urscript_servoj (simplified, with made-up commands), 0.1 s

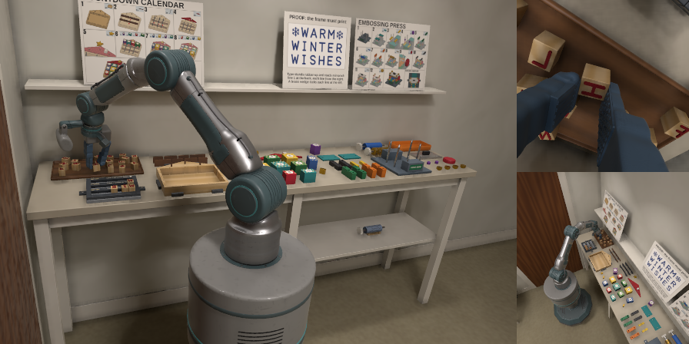R joints -47 43 77 -7 45 23, 535 505 38, 23 12 -97, -46 89 0, 23. Torso joints 39. Base. Camera -867 211 609, 90 -21 -38, -19 -98 9
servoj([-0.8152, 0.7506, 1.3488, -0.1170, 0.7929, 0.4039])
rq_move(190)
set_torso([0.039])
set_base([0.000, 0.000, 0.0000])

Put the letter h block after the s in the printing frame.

servoj([-0.8191, 0.6984, 1.3794, -0.0945, 0.8144, 0.3176])
rq_move(201)
set_base([0.000, 0.000, 0.0002])
